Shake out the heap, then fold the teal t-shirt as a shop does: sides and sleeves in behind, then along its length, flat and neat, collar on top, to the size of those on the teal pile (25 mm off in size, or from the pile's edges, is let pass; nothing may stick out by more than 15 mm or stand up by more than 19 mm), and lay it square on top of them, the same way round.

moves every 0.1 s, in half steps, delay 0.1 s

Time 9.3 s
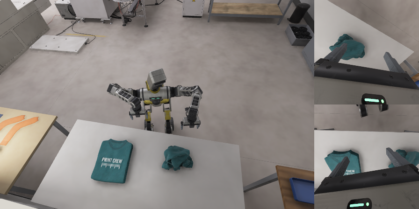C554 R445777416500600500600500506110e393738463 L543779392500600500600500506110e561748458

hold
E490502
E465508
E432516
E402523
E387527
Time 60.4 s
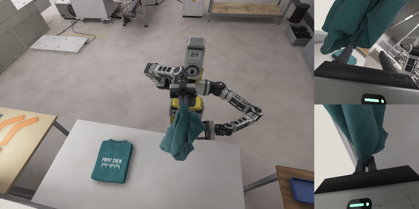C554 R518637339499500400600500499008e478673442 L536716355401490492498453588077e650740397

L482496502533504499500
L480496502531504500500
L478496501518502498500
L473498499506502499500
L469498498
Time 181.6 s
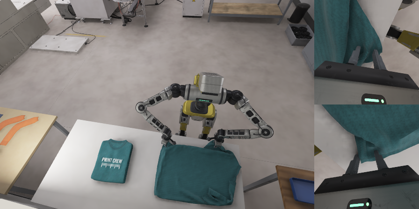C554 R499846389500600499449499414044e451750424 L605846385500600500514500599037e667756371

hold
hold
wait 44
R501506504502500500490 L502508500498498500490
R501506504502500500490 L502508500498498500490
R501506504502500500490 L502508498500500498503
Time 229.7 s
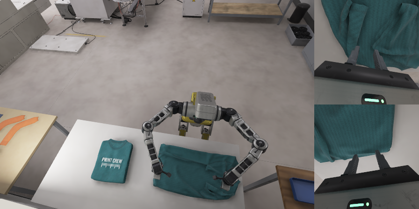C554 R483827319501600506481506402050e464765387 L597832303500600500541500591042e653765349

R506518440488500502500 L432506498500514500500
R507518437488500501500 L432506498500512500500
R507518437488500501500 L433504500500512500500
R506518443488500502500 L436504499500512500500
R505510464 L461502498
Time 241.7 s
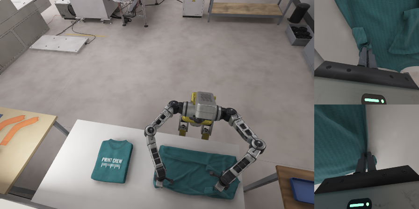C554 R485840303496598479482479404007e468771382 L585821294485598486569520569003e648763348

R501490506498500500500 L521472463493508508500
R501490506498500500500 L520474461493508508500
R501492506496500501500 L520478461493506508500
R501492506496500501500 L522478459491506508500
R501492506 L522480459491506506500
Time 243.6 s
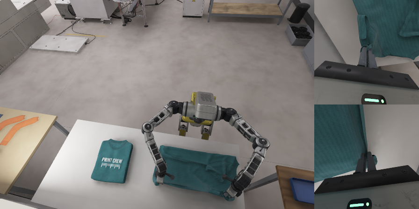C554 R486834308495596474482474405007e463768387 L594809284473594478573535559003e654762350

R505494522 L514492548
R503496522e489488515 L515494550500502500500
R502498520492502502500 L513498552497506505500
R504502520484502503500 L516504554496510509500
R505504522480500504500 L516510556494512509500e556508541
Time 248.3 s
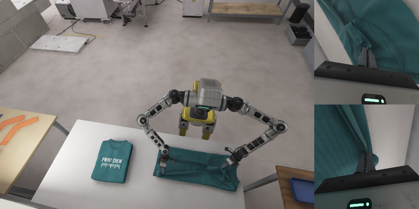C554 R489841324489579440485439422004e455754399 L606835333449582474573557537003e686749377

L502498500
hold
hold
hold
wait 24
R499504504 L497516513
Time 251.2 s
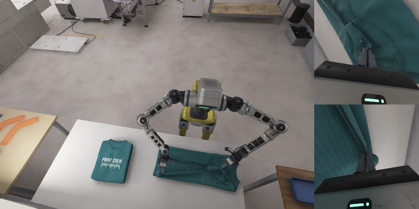C554 R489841324488579440485439422004e455754399 L607835333449582474573557537003e686749377

R500510508498500500500 L493530524
R500510508 L492528522
R499508504500500500518 L497518513500498502519
L499510506
L500504502500500500500
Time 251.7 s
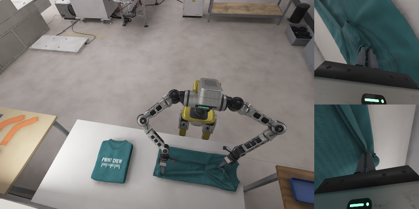C554 R489843326488579439485438423008e455756399 L605840337449582474573558538022e685752377

L500500500
hold
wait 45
R500500502
R502496510 L505494505
R504490518 L513488512
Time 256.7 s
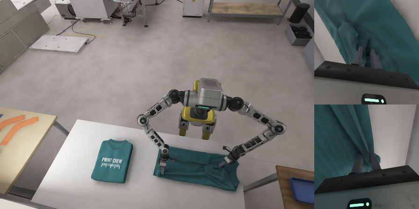C554 R489843326488579440485438423022e454756400 L605841338449582474573558538022e686752378

R505480525 L522480516
R507474531 L527474519
R506470529 L524470517
R505470522500500500494e489482515 L519470512502500500494
R501476512508500498500e495476503 L513474505505492495500
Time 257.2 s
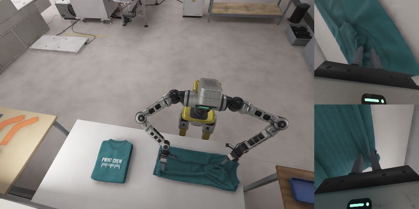C554 R491837333488579439485438423022e451752405 L611834342449582474573558538022e691747386

R499484504516500497500e499474494 L508482500509486492500
R497486503518500496500e502472489 L506486499510482490500
R496486501518500496500 L506486499510482490500
R494484499520500496500 L506482501510482488500
R491484498520500496500 L506482501510482488500
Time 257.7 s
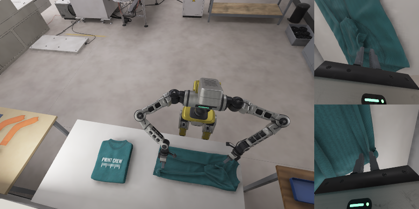C554 R490832335490586449484448416016e451746404 L613830342458587474571549550016e691746386

R491482496520500496500 L504482499510482490500
R491482496520500496500 L504482499510482490500
R488480492520500496500 L504482501510482490500
R488480490520500496500 L504480501510482490500
R488478490518500496500 L504480501510482490500
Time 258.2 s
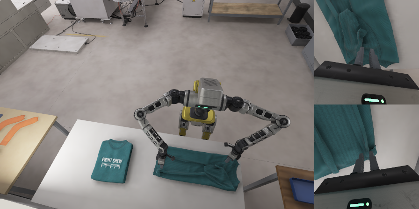C554 R487828333494594466482465408016e452740401 L615825342471593476565537566016e690745384

R486478491518500496500 L506478501510482488500
R483478487520500498500 L504478501510482488500
R482476483520500498500 L502478502510482490500
R484474481518500496500 L504476501510482490500
R485476485518500496500 L504478501510484490500
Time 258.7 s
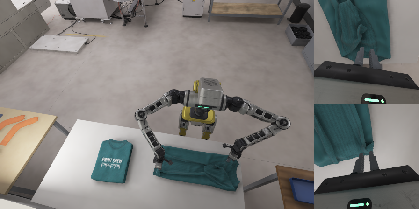C554 R483821330497598483482483403016e454736397 L616819343485597482556524580016e688744379

R490486492 L502486500
R495496497504500499500 L500496500502496498500
hold
hold
R512518487500500500484 L480514463506496499500
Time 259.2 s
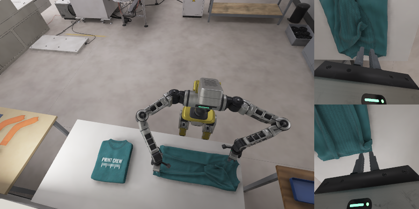C554 R481818328499600491481491402016e456736394 L617816343491598485550517585016e686743377

R523534475 L460526427509492496500
R526542470 L453532416511490494500e428506419
R523540473 L460532427509488494500
R520536479 L465530440509488496500
R517536482 L471532451509488496500
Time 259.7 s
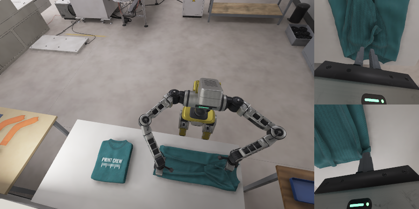C554 R486826322499600492481492402000e462741388 L608822327496600492544509589016e672745361

R513536485 L478534466509488494500
R508534490 L486534481509490494500
R503534495 L492538491
R500536500 L498544498
R500536500e511516494 L499546504
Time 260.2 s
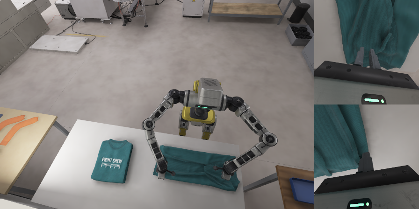C554 R489836319499600491481491402000e467747383 L603831319500600500536499593016e660750353

R500534500e511514494 L499546506
R500528500 L499538506
R500520500 L500526508
R496508501 L499512513
R491502504 L500504518
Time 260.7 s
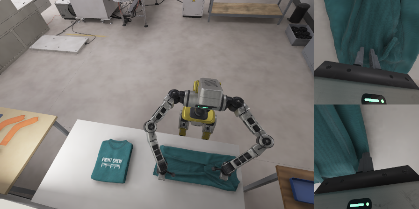C554 R489844319499600491481491402000e470751382 L602842320500600500536500593016e658755353

R481502506 L501500524
R475502507 L500500529
R469500509 L501500535
R467500509 L502502536
R466500511 L502502538
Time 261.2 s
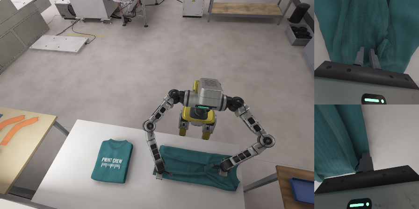C554 R484844320499600491481491402000e467751384 L602842327500600500536500593016e661755355

R466500511 L500500539
R464502512 L500500539
R460502513 L500502541
R458502513 L501502545e509498506
R458502513 L501500545e509496506
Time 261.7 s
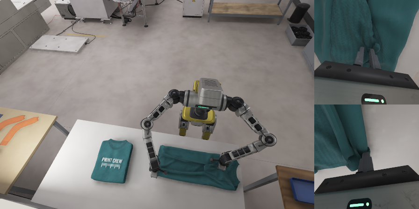C554 R474845324499600491481491402000e463751388 L603843338500600500536500593016e664756357

R466502511 L502500536
R475498507 L502500530
R487490505 L505490522
R494478501 L505474515
R498460500 L508454509
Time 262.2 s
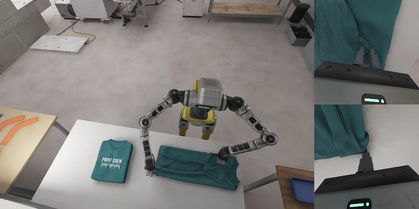C554 R466844326499600491481491402000e460751392 L603842347500600500536500593016e667755359

R500444500 L509436506
R498432500 L511422504
R498430500 L511418502
R500454500 L508448500
L504482499
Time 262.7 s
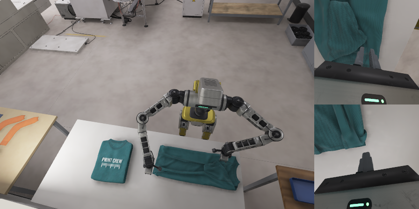C554 R465829326498600491481491402000e456743395 L606824349500600500536500593016e673748362

R500500500
hold
R504500499500502500540 L498500500500498500534
R523500495500516500540 L498492500500494500500
R547502490500530498540 L496482499500490500500
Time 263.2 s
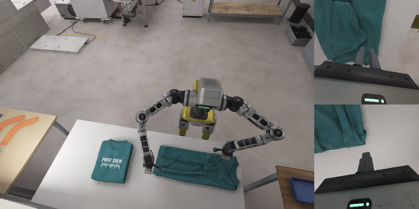C554 R466827326499600491481491402013e455742396 L606822349500600500536500593028e674747362

R557500488502536498540e521492473 L495478497500488500500
R557500490502538498540e524492468 L493478497500488500500
R553500489502538498519 L493478497500486500500e499486496
R551502489502538498500 L493476497500486500500e499484496
R549502490502538498500 L493476497500488500500
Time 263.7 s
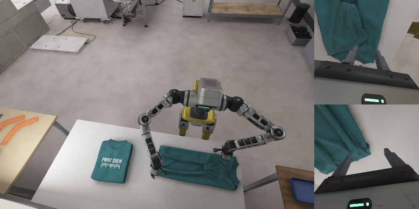C554 R480827324498600493451493413099e461740389 L605816348500600500525500597050e673744362

R547502490502538498500 L494478499500488500500
R543502491502538498500 L494478499500488500500
R541502493502538498500 L495478497500488500500
R540504494502538498500 L495478497500488500500
R535504493502536498500 L493478497500486500500
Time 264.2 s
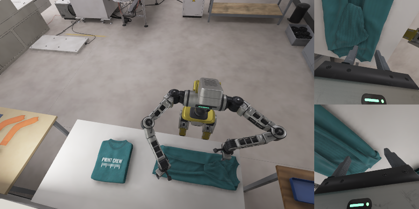C554 R492827321498600495423495436099e467741383 L603810348500600500514500599050e673742361

R533504493502536500500 L494478499502486500500
R531502493500538500500 L493476497500488500500
R527504494500538498500 L493478497500488500500
R523504495502538498500 L496478499500488500500
R522504495502538498500 L495478497500488500500
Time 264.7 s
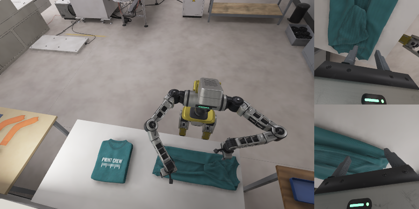C554 R501828319498600497406497467099e472742379 L601804347500600500501500600050e672740360

R520506496502536498500 L493476497500488500500
R516506499502536498500 L493478497500486500500
R512506499502538498500 L493478497500486500500
R508506498500538498500 L495478497500488500500
R504508499500534498500 L496478499500488500500
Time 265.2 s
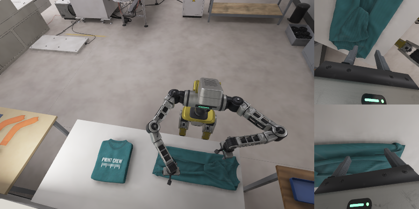C554 R506830319499600499400499506099e476744377 L600797346500600500488500599050e671737359

R502520500502522500500
R500532500 L498496500
R500546500500500500500
R500552500
R500548500
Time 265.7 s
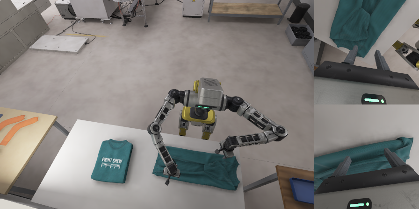C554 R506837318500600500402500519099e478748376 L599795346500600500484500599050e670736359

R500534500
R501518504
R501506512
R503502522e487486505
R506500529
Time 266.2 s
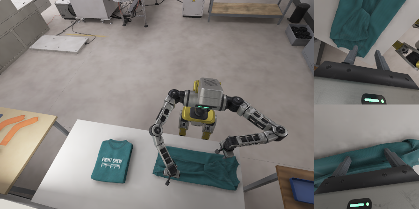C554 R506845320500600500402500518099e480753376 L599795346500600500484500599050e670736359

R508500537
R509500541
R507500543
R509500543
R509500543
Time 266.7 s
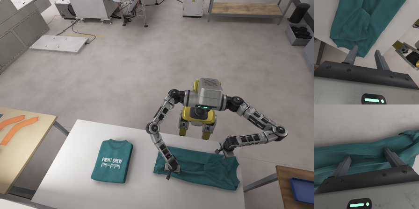C554 R508845330500600500402500519099e474749378 L599795346500600500484500599050e670736359

R507502541
R507500533
R506498527500500500490
R500482520500500500490
R493466516500500500490
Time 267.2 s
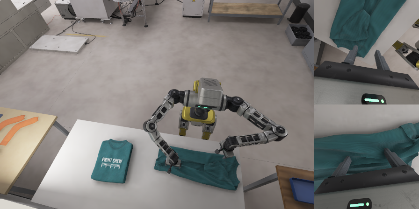C554 R510845340500600499402500518093e470746381 L599795346500600500484500599050e670736359

R489460515500500500490
R485462517502500500477
R482476528
R477492544e465502536
R470502562
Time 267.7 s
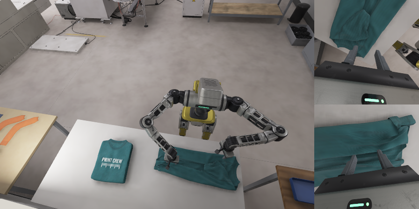C554 R507836345500600500402500518060e464740386 L599795346500600500484500599050e670736359

R469504574e451506559
R471504578e453512565
R473504575e458510564
R478506560e472506549
R484508542e478512541
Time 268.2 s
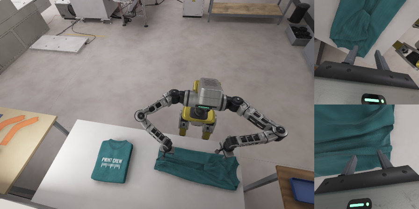C554 R499836364500600500402500519060e451742402 L599795346500600500484500599050e670737359

R491518524e489520525
R494528511e498522509
R498532502
R500532500
R498520492
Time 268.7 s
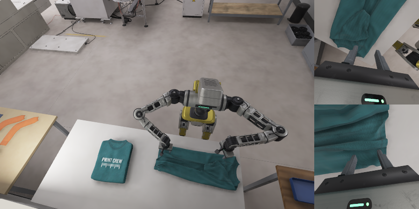C554 R496842370500600500402500519060e449747407 L599795346500600500484500599050e670736359

R495508485
R494502473
R494502462
R492500455
R490500451
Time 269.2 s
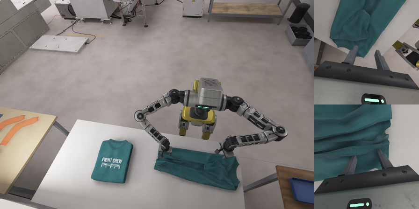C554 R495845364500600500402500519060e451749404 L599795346500600500484500599050e670736359

R490500453
R492500455
R492500463
R494498473e511498483
R494488483e503488493
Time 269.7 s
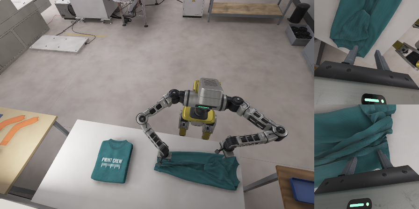C554 R493845352500600500402500518060e454749398 L599795346500600500484500599050e670736359

R496470489
R492448493
R492428493
R491414496
R492414500
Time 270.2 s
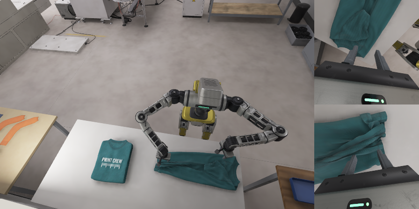C554 R491834349500600500402500519060e453744399 L599795346500600500484500599050e670736359

R496444501
hold
hold
hold
hold
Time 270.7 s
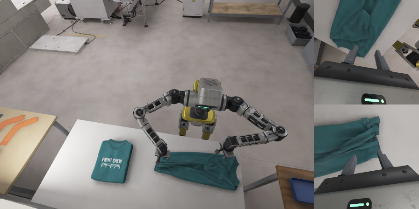C554 R490822349500600500402500518060e451739403 L599795346500600500484500599050e670736359

R500500500
R498510509500500500460
R493528526500500500460
R489540537500500500460
R488540539500500500470e490510521
R491538535e493510516
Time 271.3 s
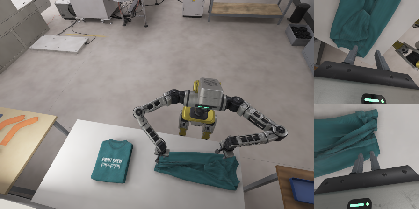C554 R489828355500600500402500519020e449741405 L599795346500600500484500599050e670736359

R494538528e494508511
R494536522e499512504
R495530513
R498530509
R499530504
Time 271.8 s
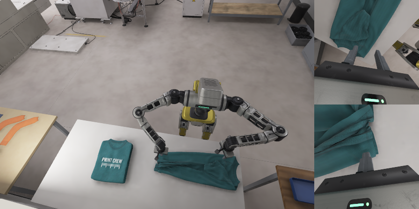C554 R487839361500600500402500519000e448744408 L599795346500600500484500599050e670736359

R500528500
R500526500
R500522500
R500516500
R500510502
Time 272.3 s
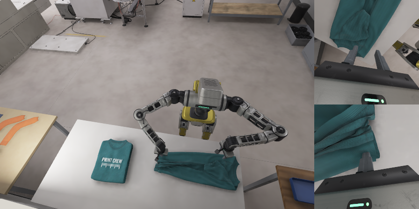C554 R487845361500600500402500519000e449747406 L599795346500600500484500599050e670736359

R501504504
R502502510
R503502516
R505502522
R504502528
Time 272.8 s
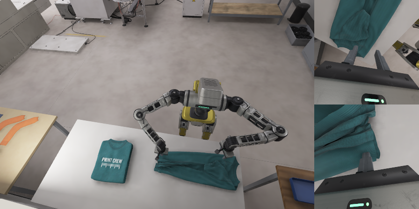C554 R488845363500600500402500518000e449748407 L599795346500600500484500599050e670736359

R505502532
R505502534
R505502534
R506502536
R505502534
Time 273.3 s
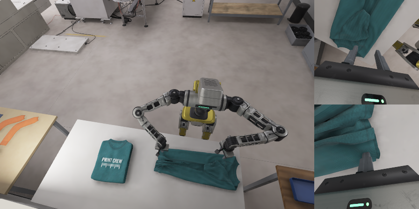C554 R489845373500600500402500519000e446748413 L599795346500600500484500599050e670736359

R507502531
R504502530
R503502526
R502502520e495508517
R501502512
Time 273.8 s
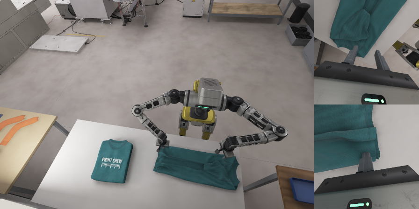C554 R490845379500600500402500519000e445748417 L599795346500600500484500599050e670736359

R500494508
R499478504
R496456499
R495434497
R493418497
